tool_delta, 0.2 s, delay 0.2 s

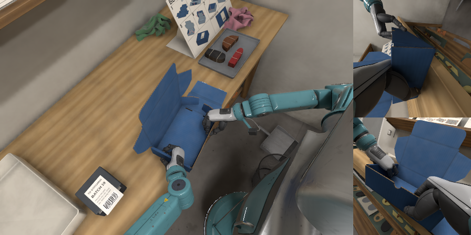R 62 741 354, -41 88 -23, -89 -33 31, 0, tips 15 30 123, 19 44 123, 5 42 122. L -105 751 261, -63 69 35, -43 7 -90, 4, tips 15 -32 124, 20 -51 125, 4 -52 125. Base. Camera 1628, -7 87 49, 100 8 0

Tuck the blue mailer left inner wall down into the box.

R553508524510500510500t500512496i501492497m499496498 L490554506505499506496t501482494i499512495m501505497 B500500500
